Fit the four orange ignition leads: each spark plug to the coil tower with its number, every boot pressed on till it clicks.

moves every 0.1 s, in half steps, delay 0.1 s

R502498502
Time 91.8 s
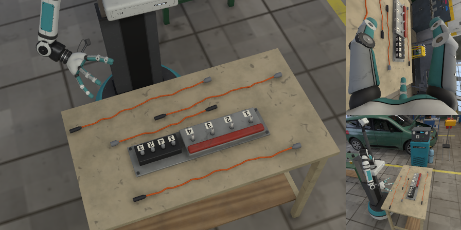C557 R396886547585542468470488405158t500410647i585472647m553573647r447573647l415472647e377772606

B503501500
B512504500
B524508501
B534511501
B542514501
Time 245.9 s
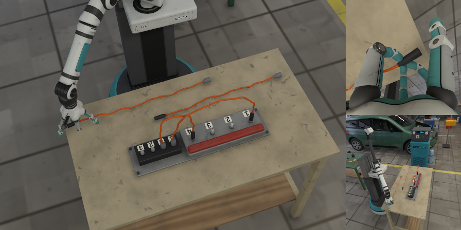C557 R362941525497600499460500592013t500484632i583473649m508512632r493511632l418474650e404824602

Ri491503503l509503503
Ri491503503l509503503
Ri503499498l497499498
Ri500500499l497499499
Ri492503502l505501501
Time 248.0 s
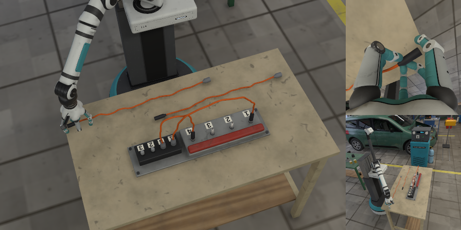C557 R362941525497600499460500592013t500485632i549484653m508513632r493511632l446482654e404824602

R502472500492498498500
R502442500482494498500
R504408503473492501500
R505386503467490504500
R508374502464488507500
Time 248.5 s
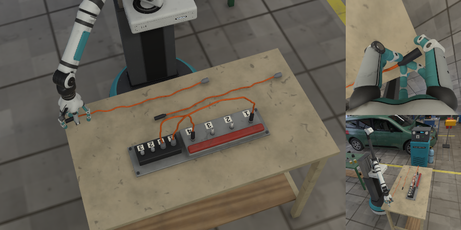C557 R362924524497598480455516588013t500485632i549484653m508513632r493511632l447482654e408811613

R507376504464488509500
R510376502465488511500
R510376502465488513500
R510376502466488516500
R510378502468488518500
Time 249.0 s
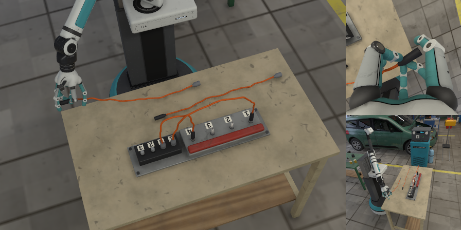C557 R364891523490586449443537573013t500485632i549484653m508513632r493511632l447482654e419794634

R512378500469488520500
R512378500471490521500
R512376500471490521500
R511378498473488521500
R513378498475488522500
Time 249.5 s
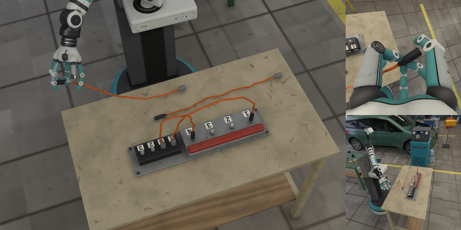C557 R367858522481566427428541556013t500485632i549484653m508513632r493511632l447482654e429787651

R515378497477488524500
R517378495479486524500
R519380496479486524500
R523380496480486527500
R529380498482484527500
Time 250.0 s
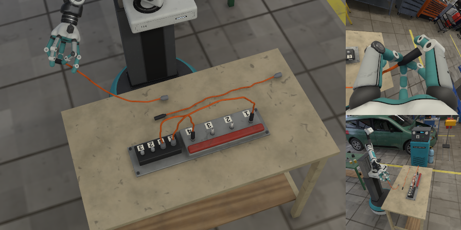C557 R372826521478546414414532539013t500485632i549484653m508513632r493511632l447482654e436785662

R537382499486480530500
R545388501488478530500
R556398505489476533500
R568412507493472533500
R575430511500470533500
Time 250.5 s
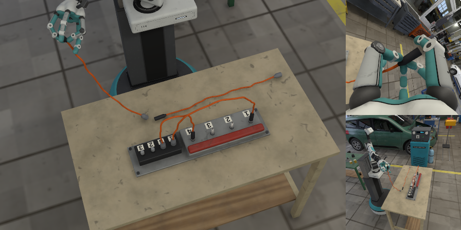C557 R385797521486531406402508517013t500485632i549484653m508513632r493511632l447482654e441785670

R579448512502468531500
R581466512506466530500
R583480512509466528500
R587494513511466527500
R589504516511466525500
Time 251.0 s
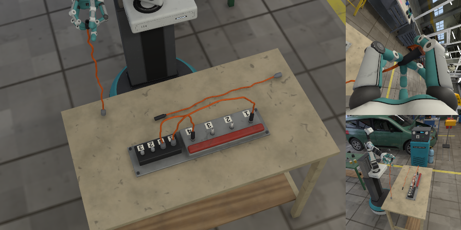C557 R408789524505536407403481487013t500485632i549484653m508513632r493511632l447482654e442785675

R589516516513464525500
R589526516514464523500
R591534516514464523500
R592542518516464524500
R592548520516464524500
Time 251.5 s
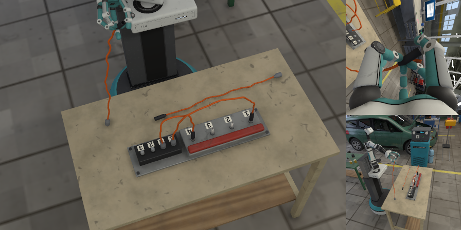C557 R433797529524550417419464454013t500485632i549484653m508513632r493511632l447482654e442785678

R594554519514464523500
R596562519511464525500
R597566517507464524500
R595568517504466523500
R593570514499468524500
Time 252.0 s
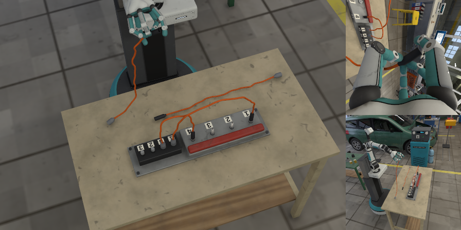C557 R460815534535564431447453429013t500485632i549484653m508513632r493511632l447482654e440785678

R593574514493470523500
R593578514487470524500
R589578516483472523500
R587580515479472522500
R581580514473474523500
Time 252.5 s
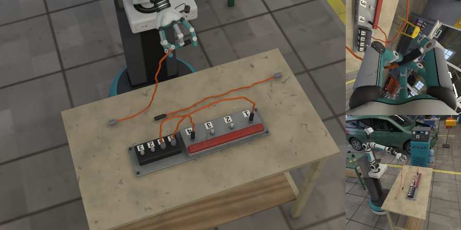C557 R485836537539564433480435426013t500485632i549484653m508513632r493511632l447482654e437785678

R575580511471476523500
R569576510471478525500
R564576507469478524500
R560574506469480524500
R555570503470482527500
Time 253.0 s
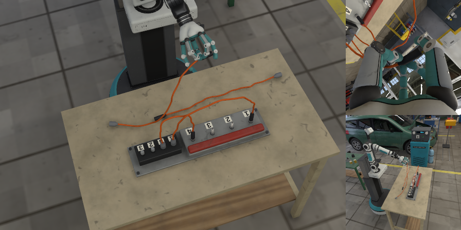C557 R503856539540553425511416446013t500485632i549484653m508513632r493511632l447482654e438785671

R551566502470482527500
R544562503470484529500
R540560502470486529500
R537560499471486531500
R533558496471486531500
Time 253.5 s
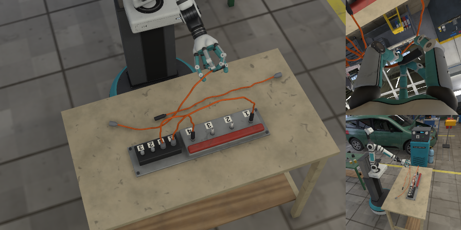C557 R516874539538543418540413473013t500485632i549484653m508513632r493511632l447482654e446785658

R530556494473486533500
R526554491473488533500
R525552489473488533500
R523552486473488533500
R523552486475488534500
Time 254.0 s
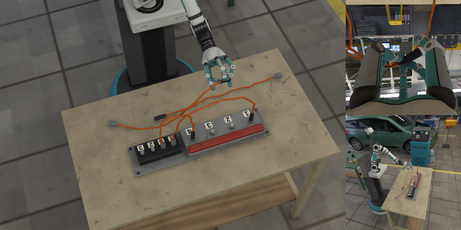C557 R524888536536533413568426500013t500485632i549484653m508513632r493511632l447482654e459790643

R520554483475490534500
R518552479475492536500
R519550475475492536500
R518548471473492535500
R515550466473492535500
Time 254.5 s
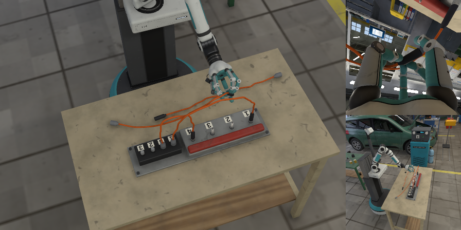C557 R529902529534524409587455521013t500485632i549484653m508513632r493511632l447482654e473801628

R514550462475494534500
R512544462476496530500
R511538465478496528500
R508532471481498523500
R505526474484500517500
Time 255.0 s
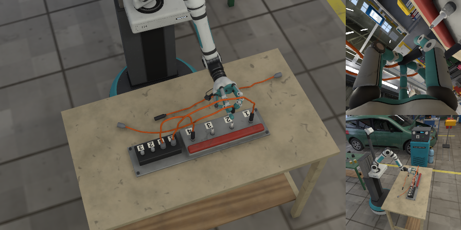C557 R533914519533514407594485531013t500485632i549484653m508513632r493511632l447482654e482815615

R504518480489500514500
R501512486492498511500
hold
R498500500
hold
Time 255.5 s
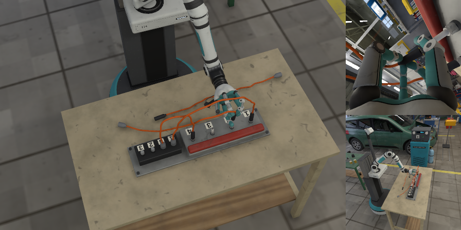C557 R534917516533510406595495532013t500485632i549484653m508513632r493511632l447482654e484820612

hold
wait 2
R496498499
R494498499
R494498501
hold
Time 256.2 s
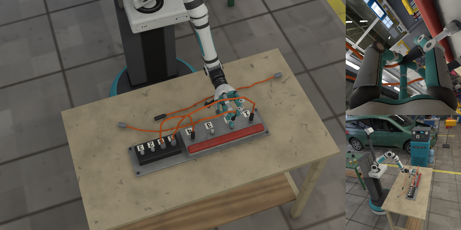C557 R534917516533510406595494532013t500485632i549484653m508513632r493511632l447482654e484820612

hold
hold
R498504500
R498512500
R498516500502502500500
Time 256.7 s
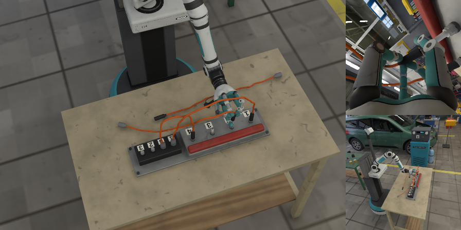C557 R534918516533510406595494532013t500485632i549484653m508513632r493511632l447482654e484821612

R498516500
hold
hold
hold
R498502502
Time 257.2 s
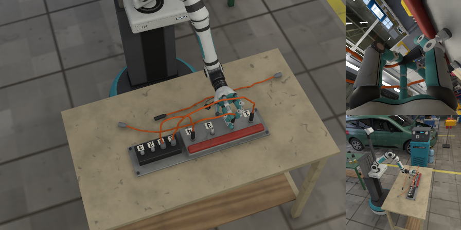C557 R534921515532511406595494531013t500485632i549484653m508513632r493511632l447482654e485823610

R498506502
R498508502
R498506502
R498506502
R498504500
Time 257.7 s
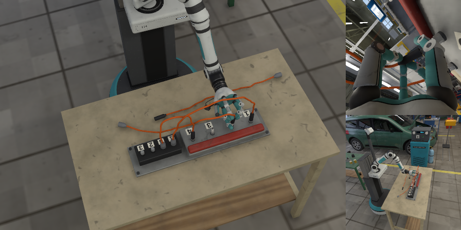C557 R534923515532511406595494531013t500485632i549484653m508513632r493511632l447482654e486825610

R498506500
R498506502
R497506505
R495506507
R494506509
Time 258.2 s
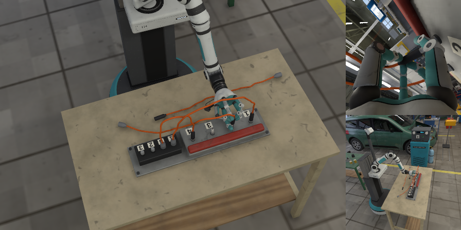C557 R534925516532511406595494531013t500485632i549483653m508513632r493511632l447482654e486826609

R494506509
R496508507
R497508505
R497510504
R498510502l502501499
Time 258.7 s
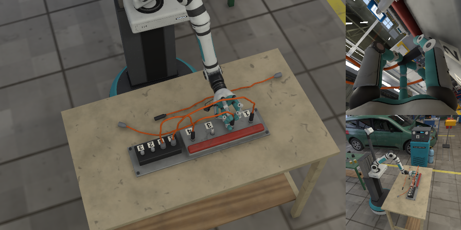C557 R533927517532511406595494531013t500485632i548483653m507513633r492510631l447482654e487828608

R500508502m498493495
R502504502
R501502504l503502499
R499502506i501502500r502495496l503502499
R496504507i502503500l504502499
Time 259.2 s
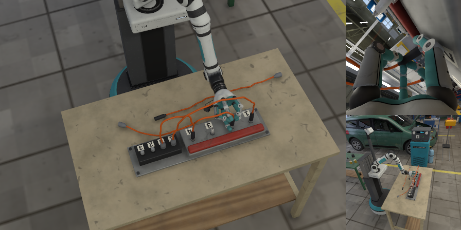C557 R533928517532511406595495531013t500485632i548482653m508513633r493511631l451484653e487828608

R495504507
R493504505
R494504501
R494504499l504501499
R496504497i503501500
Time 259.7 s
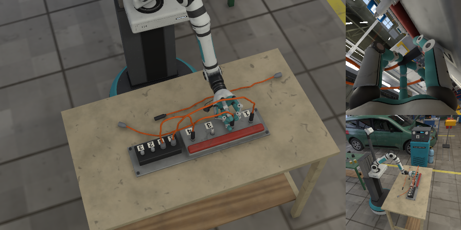C557 R533928517532511406595495531013t500485632i547483653m507513633r492511631l454485652e487828608

R498504498
R502504498m499494496l503501499
R502504500
R501504504l503501499
R499504504
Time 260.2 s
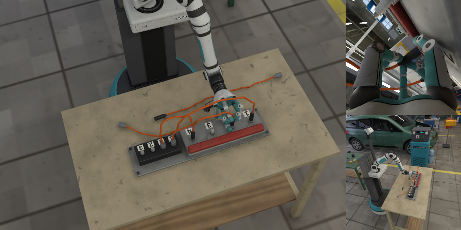C557 R533928517532511406595495531013t500485632i547483653m507513632r492511631l458486651e487828608

R497504504
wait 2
R497502504
R497500504
R497498504
R497496504l502501499
hold
Rl502501499
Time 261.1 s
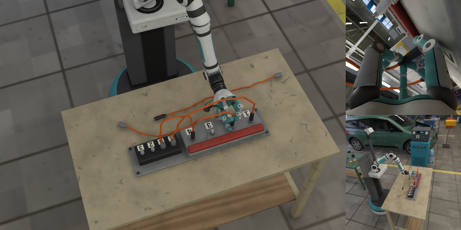C557 R533928517532511406595495531013t500485632i548483653m508513633r493511631l460487650e487828608

Ri501502500l502501499
Rl502501499
Rt500499504i504501499m502503499r497503500l498500499
Rt500501504r498503500
Rt500502503m504504502r496505503l498500499
Rt500501503m506505504r495505504l500500499
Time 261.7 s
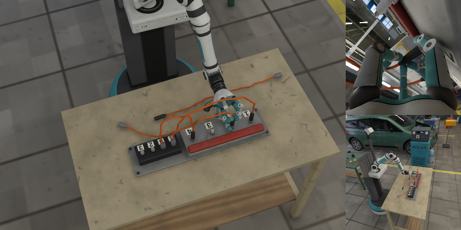C557 R533928517532511406595495531017t500484636i549483652m510516632r491513631l460487648e487828608

Rt500497505m505505504r496506504l501500499
Rt500493506m505506504r496506504l501500499
Rt500488507m504507504r496506504
Rt500489506m504507504r495506504
Rt500492505m504506503r495506504
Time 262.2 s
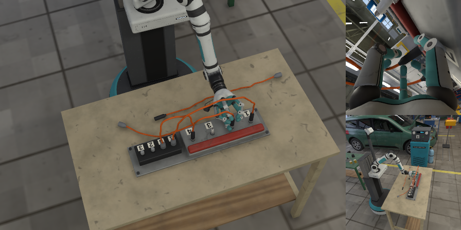C557 R533928517532511406595495531037t500476644i550482652m517524638r485521637l461487647e487828608

Rt500497502m504505502r496506503
Rm503504501r496505501
Rt500501499r497504500
Rr498503500
R497498504
